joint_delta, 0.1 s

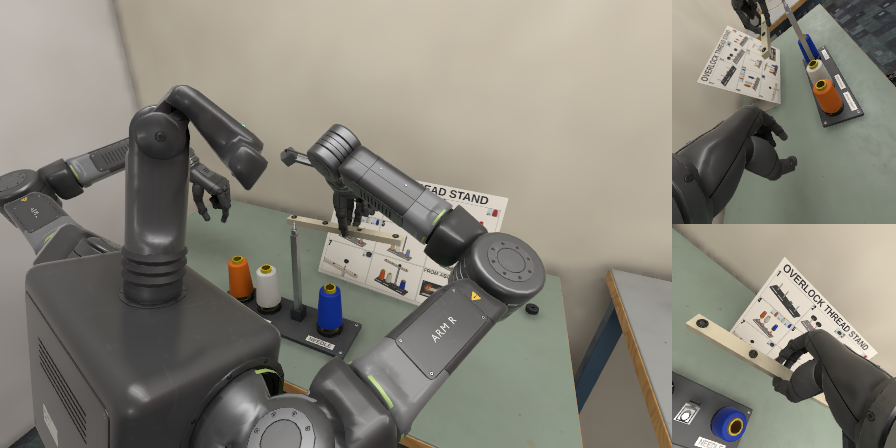R joints 115 14 -68 102 68 -100 68, 505 43 965, 0 0 -100, 97 26 0, 17, tips 15 30 124, 24 63 125, 6 63 125, -10 42 56, -22 42 51. L joints 55 98 -23 107 127 -78 -46, 404 401 908, 0 0 -100, -50 87 0, 17, tips 15 -25 124, 15 -70 126, 6 -43 74, -9 -40 66, -21 -39 59. Torso joints 125. Base. Camera -30 -364 1333, 68 56 -47, 64 -77 1

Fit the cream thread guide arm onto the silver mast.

R602461464482585514560485t501516495i499493498m500493497r500500500l501499501 L501501500501501500500499t500501500i500500499m500500500r500500499l500500500 B500500500
